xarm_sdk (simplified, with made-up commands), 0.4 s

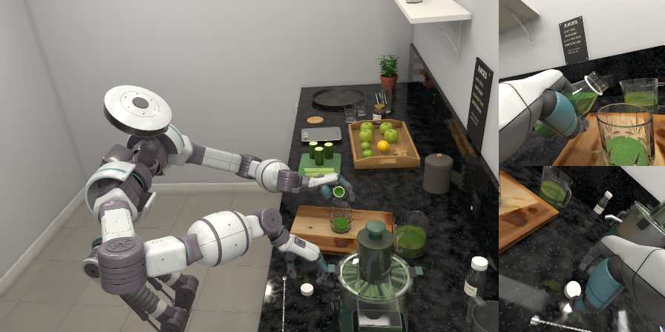R 731 -316 69, 0 0 -100, 100 -8 0, 64, tips 22 15 153, 30 100 155, 6 100 155. L 875 81 96, 68 -21 -70, -72 -38 -59, 5, tips 21 -41 152, 29 -72 153, 6 -62 153. Camera 835 -1413 1091, -19 86 -48, 98 16 -11
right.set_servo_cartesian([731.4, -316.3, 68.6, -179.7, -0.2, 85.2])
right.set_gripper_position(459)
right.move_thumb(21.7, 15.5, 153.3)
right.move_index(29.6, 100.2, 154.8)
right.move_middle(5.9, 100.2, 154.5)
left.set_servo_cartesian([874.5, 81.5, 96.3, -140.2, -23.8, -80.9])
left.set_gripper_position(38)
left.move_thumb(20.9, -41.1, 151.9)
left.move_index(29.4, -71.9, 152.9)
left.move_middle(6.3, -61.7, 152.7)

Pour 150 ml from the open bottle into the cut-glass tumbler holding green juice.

right.set_servo_cartesian([738.9, -323.6, 30.5, -179.8, -0.2, 85.2])
right.set_gripper_position(458)
right.move_thumb(21.8, 15.5, 153.3)
right.move_index(29.7, 100.4, 155.0)
right.move_middle(5.9, 100.5, 154.5)
left.set_servo_cartesian([873.1, 89.4, 102.5, -138.0, -9.2, -81.5])
left.set_gripper_position(0)
left.move_thumb(22.8, -52.6, 149.1)
left.move_index(29.9, -67.6, 152.3)
left.move_middle(6.3, -61.5, 152.6)
